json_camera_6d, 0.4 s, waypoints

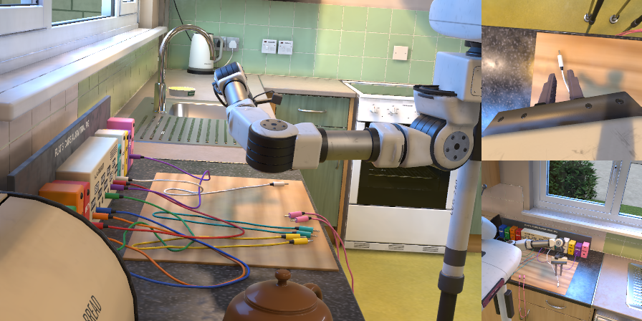R 60 -2 1744, 37 85 37, 35 24 -91, 22. Base. Camera 456, 7 -97 -22
{"arm": {"position": [0.060, -0.002, 1.744], "rotation": [0.861, -0.464, 0.206, 0.345, 0.238, -0.908], "gripper": 0.022}, "base": [0.000, 0.000, 0.000]}

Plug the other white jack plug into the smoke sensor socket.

{"arm": {"position": [0.090, 0.048, 1.769], "rotation": [0.876, -0.454, 0.165, 0.298, 0.239, -0.924], "gripper": 0.022}, "base": [0.000, 0.000, 0.000]}
